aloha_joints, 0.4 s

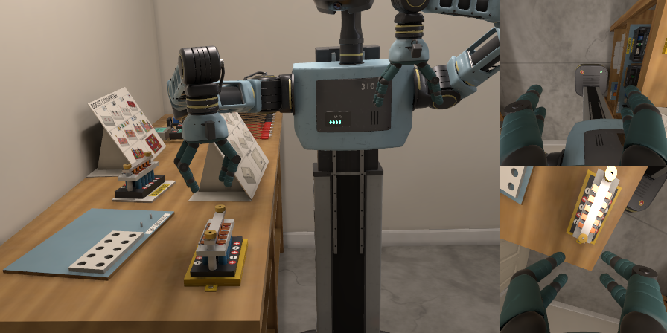R joints 96 43 -74 66 -95 110 88, 566 -319 1086, 0 0 -100, -41 91 0, 50, tips 18 -33 131, 19 33 131, -19 32 131, -19 -33 131. L joints 137 40 -92 116 -45 99 -11, 308 102 1187, 0 0 -100, 0 -100 0, 112, tips 19 66 131, 19 -66 131, -19 -66 131, -19 66 131. Torso joints 687. Base. Camera 1532 -133 1390, -96 -10 -28, -9 99 -5
[2.383, 0.695, -1.601, 2.018, -0.792, 1.731, -0.192, 1.00, 0.019, 0.066, 0.131, 0.019, -0.066, 0.131, -0.019, -0.066, 0.131, -0.019, 0.066, 0.131, 1.671, 0.748, -1.285, 1.145, -1.650, 1.920, 1.541, 0.45, 0.018, -0.033, 0.131, 0.019, 0.033, 0.131, -0.019, 0.032, 0.131, -0.019, -0.033, 0.131, 0.687, 0.000, 0.000, 0.000]

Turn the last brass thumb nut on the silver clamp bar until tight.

done
